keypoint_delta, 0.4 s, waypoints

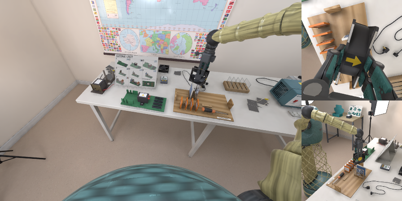R 381 453 741, 0 100 0, 67 0 74, 36. Camera 731, 0 72 70, 100 0 0

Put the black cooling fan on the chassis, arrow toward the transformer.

R352493490494499518501500483
